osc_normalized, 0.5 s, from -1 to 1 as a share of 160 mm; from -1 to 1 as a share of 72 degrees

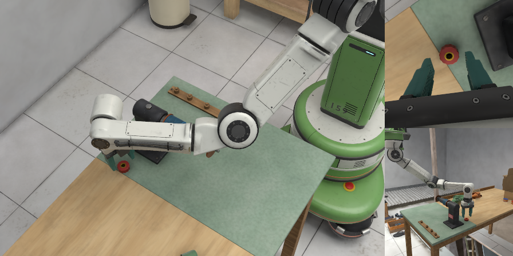R 740 -401 48, 0 1 -100, -96 29 0, 53. Base. Camera 1232 259 1256, -47 -37 -80, -58 82 -4

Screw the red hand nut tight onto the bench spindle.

[0.001, -0.002, -0.189, -0.006, -0.001, 0.000, -0.04, 0.000, 0.000, 0.000]
